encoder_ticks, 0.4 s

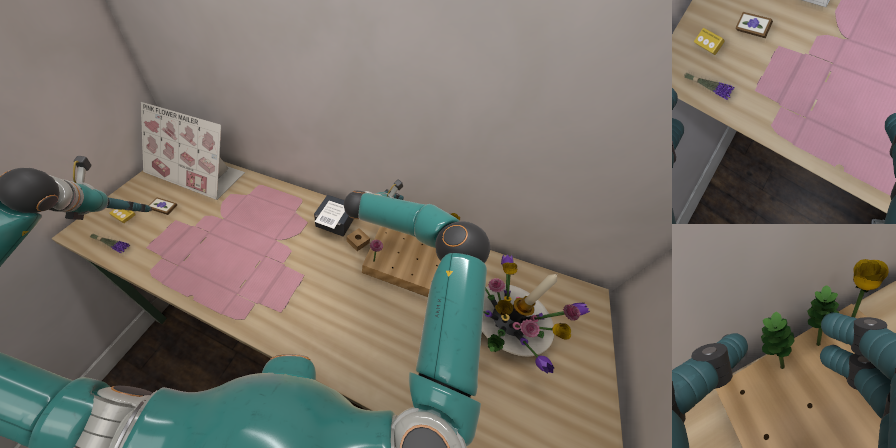R joints 117 44 -109 79 57 -86 -153, 684 -264 203, 56 -65 -52, -77 -64 -3, 47, tips 0 -32 146, 12 31 147, -12 31 147. L joints 30 104 21 111 -95 92 -61, 457 466 385, 60 23 -77, 8 -97 -23, 126, tips 0 75 145, 12 -74 147, -12 -74 147. Torso joints 455. Base. Camera 6 -117 898, 64 7 -76, 9 -100 -2
3379,2546,810,2949,2694,1072,311,47,0,-32,146,12,31,147,-12,31,147,2388,3235,2288,3308,964,3090,1350,126,0,75,145,12,-74,147,-12,-74,147,455,0,0,2048

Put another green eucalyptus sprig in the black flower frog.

3367,2521,802,2912,2680,1086,284,47,0,-32,146,12,32,147,-12,31,147,2388,3233,2288,3308,964,3091,1349,126,0,75,145,12,-74,147,-12,-74,147,455,0,0,2048
